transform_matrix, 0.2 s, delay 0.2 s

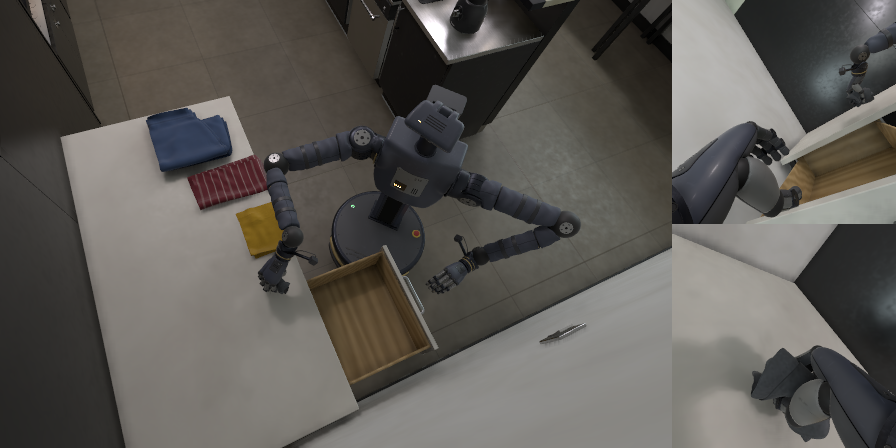R 652 -301 834, 12 -2 -99, 98 -17 12, 5, tips 16 40 122, 28 58 125, 5 62 126, -13 57 123, -27 56 110. L 401 229 842, 63 -49 -61, -55 28 -79, 45, tips 15 -17 124, 21 -77 125, 4 -77 125, -13 -77 122, -27 -79 109. Base. Camera 994 -86 2252, -42 -7 -90, -39 91 11
right matrix: 0.168 0.978 0.123 0.652 0.986 -0.167 -0.023 -0.301 -0.002 0.125 -0.992 0.834; gripper: 0.005; thumb: 0.016 0.040 0.122; index: 0.028 0.058 0.125; middle: 0.005 0.062 0.126; ring: -0.013 0.057 0.123; little: -0.027 0.056 0.110
left matrix: -0.556 -0.547 0.625 0.401 -0.826 0.284 -0.486 0.229 0.089 -0.787 -0.610 0.842; gripper: 0.045; thumb: 0.015 -0.017 0.124; index: 0.021 -0.077 0.125; middle: 0.004 -0.077 0.125; ring: -0.013 -0.077 0.122; little: -0.027 -0.079 0.109
base: 0.000 0.000 0.000

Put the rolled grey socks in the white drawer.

right matrix: 0.259 0.954 0.148 0.640 0.966 -0.256 -0.039 -0.260 0.001 0.153 -0.988 0.879; gripper: 0.000; thumb: 0.021 0.076 0.101; index: 0.020 0.037 0.116; middle: 0.005 0.047 0.119; ring: -0.012 0.054 0.122
left matrix: -0.556 -0.547 0.625 0.401 -0.826 0.284 -0.487 0.230 0.089 -0.787 -0.610 0.841; middle: 0.004 -0.076 0.125; little: -0.027 -0.078 0.109
